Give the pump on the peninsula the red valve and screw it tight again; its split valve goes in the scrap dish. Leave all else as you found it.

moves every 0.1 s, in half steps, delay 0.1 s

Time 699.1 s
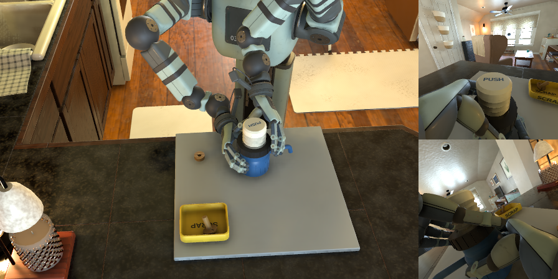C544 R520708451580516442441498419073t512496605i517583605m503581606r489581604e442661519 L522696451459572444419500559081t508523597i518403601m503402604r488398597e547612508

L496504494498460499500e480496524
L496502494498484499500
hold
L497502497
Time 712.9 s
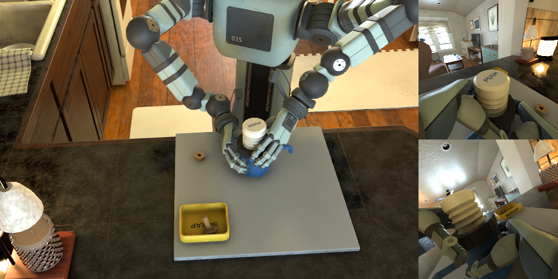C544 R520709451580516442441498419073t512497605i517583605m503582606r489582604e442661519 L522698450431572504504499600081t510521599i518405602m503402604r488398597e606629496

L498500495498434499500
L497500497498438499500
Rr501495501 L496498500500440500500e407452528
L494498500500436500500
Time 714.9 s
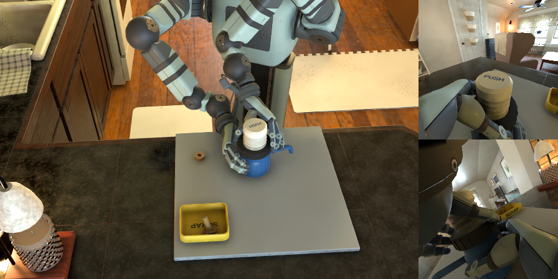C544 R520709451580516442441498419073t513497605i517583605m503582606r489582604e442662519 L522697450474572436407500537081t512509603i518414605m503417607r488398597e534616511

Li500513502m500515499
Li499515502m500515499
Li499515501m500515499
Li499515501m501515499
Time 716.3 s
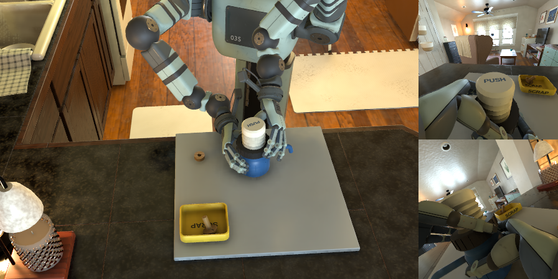C544 R520709451580516442441498419073t512497605i517584605m503582606r489582604e442662519 L522697449443572461444499583079t511514602i518422607m503421607r488398597e561611504

L493504491498558499500
L490504492498562499500t498488503
L490504492501568498500
L489504489501572498500
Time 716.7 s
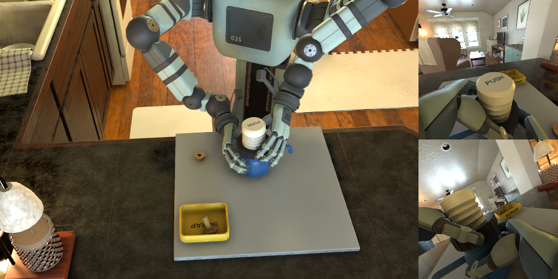C544 R520709451580516442441498419073t512497605i517583605m503582606r490582604e442661519 L522698449431572489484500599079t511514602i518422607m503422607r488398597e594621497

L488504491498574499500
L490504492498574499500
L491504494500564500500
L493504495500548500500
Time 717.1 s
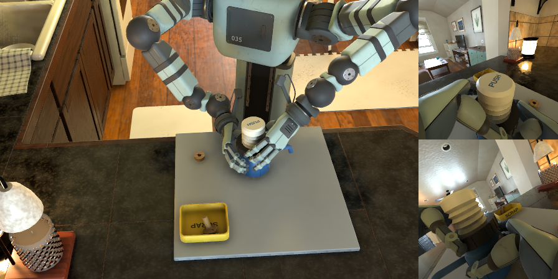C544 R520708451580516442441498419073t511497605i517583605m504582606r490583604e442661519 L521698449435572526537500593080t510514602i518423607m502422607r488398597e607633494

L495504496500540500500
L494504498498538499500
L493504497498536499500
L493504497501536498500
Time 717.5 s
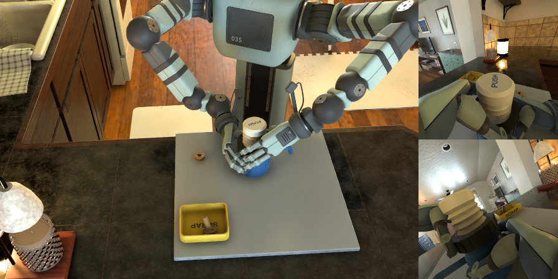C544 R520709451580516442441498419073t510497605i518583605m504582606r490583604e442661519 L521698449446572544564501577080t510514601i518423607m502422607r488398597e604636490

Rt503528502 L493504497501538498500
L493504497501538498500
L492504499501538498500
Rt504528502r500495500 L494504500502538501500
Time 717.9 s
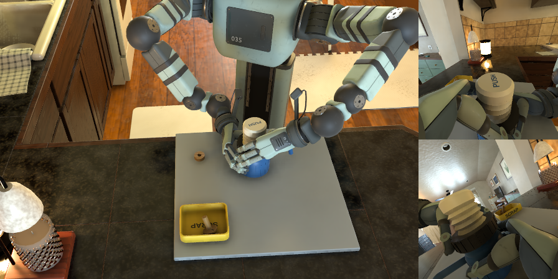C544 R520709451579516442441498419074t511496605i517583605m504582606r490583604e442661519 L521698448460572556582501557079t511515602i518423607m502423607r488398597e597638485

L493504501502538501500
L493504501501538498500
L493504501501534498500
R494504504500500500500m500486500r500494501 L496502500500498500500
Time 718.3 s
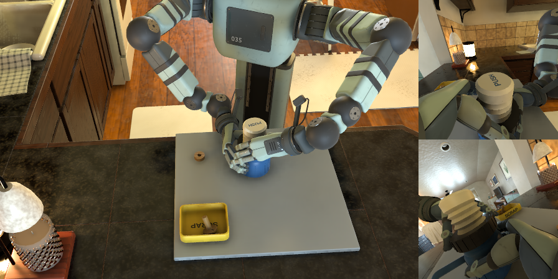C544 R520709451579517441440498420074t513496605i517583605m503582606r490582603e442661519 L520698448475572564594501535080t515515602i517423607m501423607r488398597e590642481

hold
hold
hold
hold
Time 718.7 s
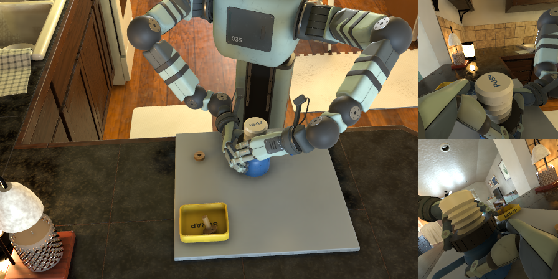C544 R520709452578517440439497421074t513496605i517583605m502582606r489582603e442661519 L521698449473573563593502537079t513515601i517423607m502423607r488398597e591641481

Rt501524502i499488502m501488500r500496500 Lt496488503i500511501m502510499
Rt500510502i500495501m501495500r500498500 Lt498495502i500505501m501504500
Rt500499500i500500501m500501500r500501500 Lt500501500i500500501m500499500
Ri500501500 Li500499500r500499499
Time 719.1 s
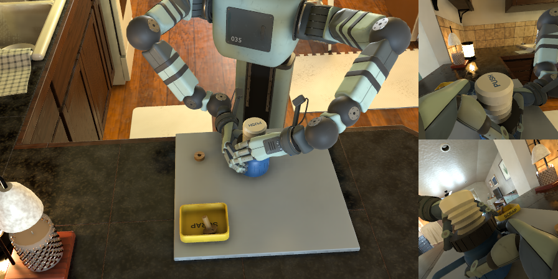C544 R520709451578517440439498420075t513496605i517583605m502582606r489582603e442661519 L520698449474573564593502537080t513516601i517423607m502423607r488398597e590641481

Rt501501500m500501500 Lt500499500m500499500
Rt501502500i500499500r500501500 Lt500499500i500501500m500499500r500498499
Rt501500499i500501500m500502500r500502500 Lt500501499i500498500m500498500r500497498
Rt498494496i500506498m500508498r500508498 Lt500502498i500491497m500492500r500496496
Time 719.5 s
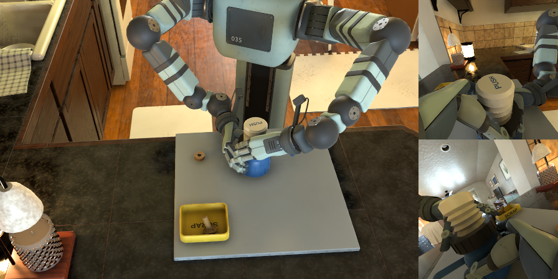C544 R520708451579517440440498420079t512493604i517585605m502584606r489583603e442661519 L520698449474572564593502536081t513520599i517422607m502422607r488397596e590641481

Rt503486492i500512494m501513495r500513495 Lt502504496i500482492m501485497r501496495
Rt498486493i501511494m501512494r501512495 Lt499504495i500483492m501483494r501498497
Rt499491496m501508496r501509495 L497504497t498503498i500489495r501501500
Rt499497499 Lt498500500r500503502
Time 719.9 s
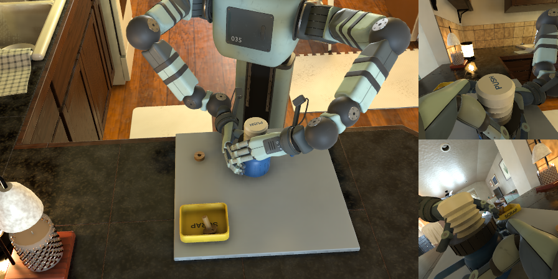C544 R520708451579517441440498420081t513482598i517595601m503595602r489595600e442661519 L520698449474572564593502536081t514524595i517407601m502408604r489393592e590641481

Rt502501501m500502499 Lt499498501r500504503
Rt502502501i500501500 Lt500498501r500504502
Rt500501501 Lt500498502m501500500r500504502
Lt502498502r500503502
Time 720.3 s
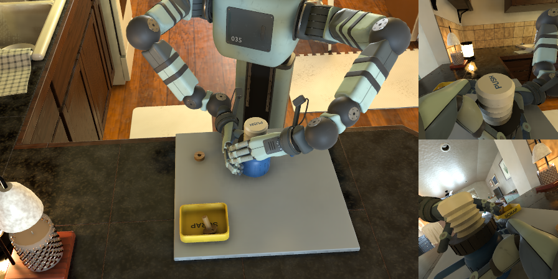C544 R520708451579517441440498420081t513480598i518598599m503599600r490599597e442661519 L520698449474572564593502536081t512523596i517403600m503402601r489397594e590641481

R495508502 Lt501497502r500503502
R486500509 L499488491501498498500t500497502r500503502
R474490517 L501472486501494498500
R459478527 L507454481503492499500
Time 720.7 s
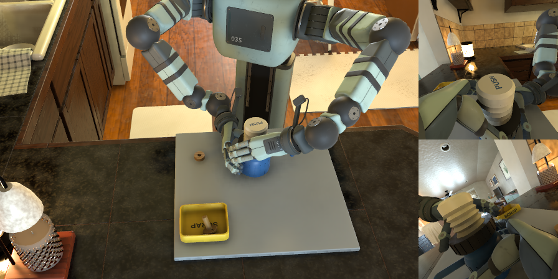C544 R519708452579517441440498420081t512480598i518599599m503599600r490599597e441660520 L521697448474572564593501536081t513520598i517403600m504402601r489401597e590641481

R449470536502498501500 L513440477503492499500t500499500
R447460537506498507500 L523434475497490497500
R448456533512496513500 L533436477492488493500
R449452531513494516500e464438552 L541442478490488492500
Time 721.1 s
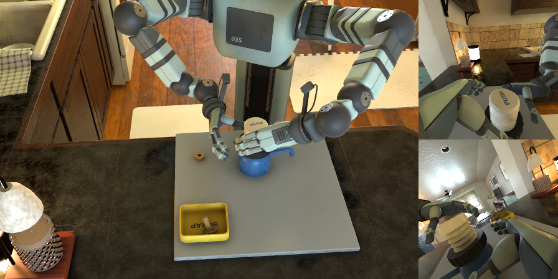C544 R510700458579519441440498420081t512480598i518599599m503599600r490599597e432651527 L524685444471572562591500543081t513518599i517403600m504402601r489402597e593637484

R448452529513496516500 L546446477488490493500
R449450525513496516500 L548446478488490493500
R450450523513496516500 L548448476490490494500
R457460517512498513500 L539458479491492494500
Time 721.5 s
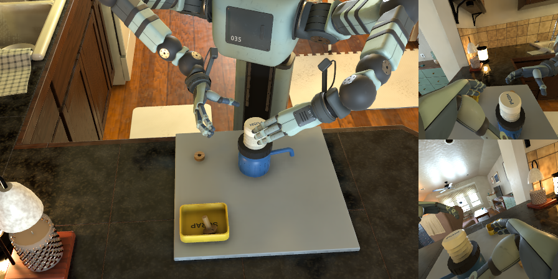C544 R501686465578532446444498417081t512480598i518599599m503599600r490599597e419639544 L534672440470579553587499550081t513518599i517403600m504402601r489402597e597629491

R466472510509498510500 L526472483493494495500
R478488502507498505500 L511486487
L503496493
hold
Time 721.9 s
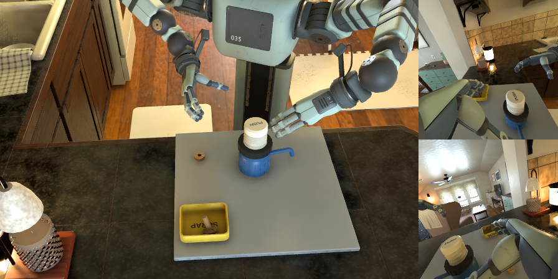C544 R496679469576541450445499416081t512480598i518599599m503599600r490599597e417632555 L541665437470582548584500554081t513518599i517403600m504402601r489402597e598626494

hold
hold
hold
hold
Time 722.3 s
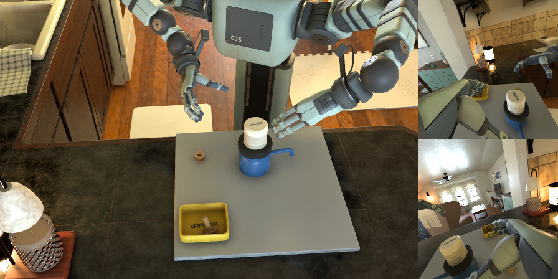C544 R496679469576541450445499416081t512480598i518599599m503599600r490599597e417632555 L542665437470582548584500554081t513518599i517403600m504402601r489402597e598625494

hold
hold
hold
hold
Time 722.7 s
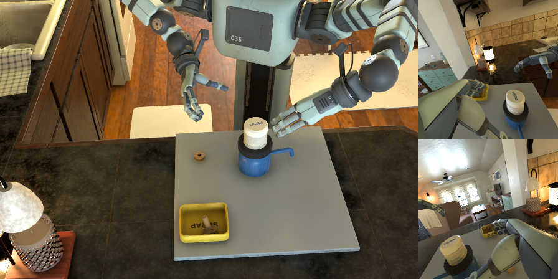C544 R495679469576541450445499416081t512480598i518599599m503599600r490599597e417632555 L541665438470582548584500554081t513518599i517403600m504402601r489402597e598625494

hold
hold
hold
hold
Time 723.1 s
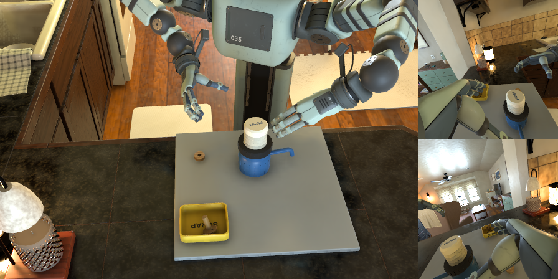C544 R496679469576541450445499416081t512480598i518599599m503599600r490599597e417632555 L542665437470582548584500554081t513518599i517403600m504402601r489402597e598625494

hold
hold
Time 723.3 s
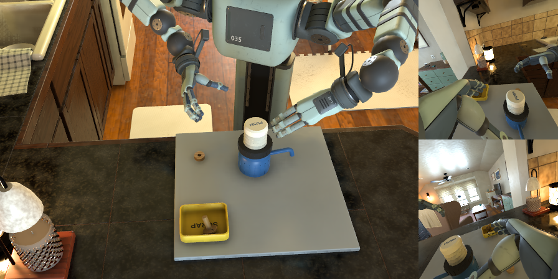C544 R496679469576541450445499416081t512480598i518599599m503599600r490599597e417632555 L542665437470582548584500554081t513518599i517403600m504402601r489402597e598625494

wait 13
L495502496
done
